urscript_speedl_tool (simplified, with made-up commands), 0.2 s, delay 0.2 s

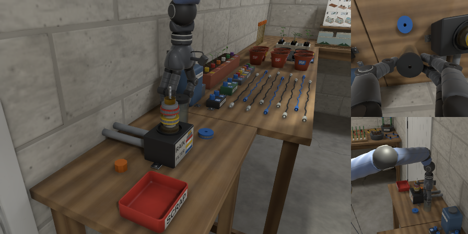R 18 303 758, -1 100 0, -63 0 -78, 51, tips 0 -38 176, 15 35 178, -15 35 178. Camera 398, 1 42 91, 100 -2 0

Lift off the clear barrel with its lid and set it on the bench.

speedl(in_tool([0.000, -0.001, 0.000, 0.00, 0.00, 0.00]), a=5)
rq_move(146)
set_thumb([0.000, -0.022, 0.000])
set_index([0.000, 0.018, 0.000])
set_middle([0.000, 0.023, 0.000])
